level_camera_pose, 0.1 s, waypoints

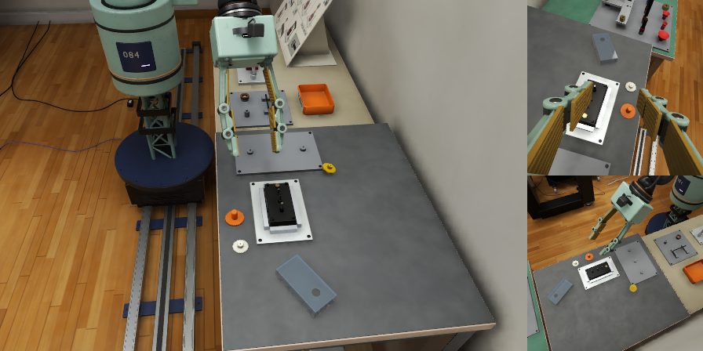R -8 510 599, 13 73 -67, -96 -6 -26, 75. Base. Camera 684, 1 71 70, 100 -2 0
R498628400513573433404494474075 B500500500

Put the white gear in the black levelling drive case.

R496633389512566426402496481075
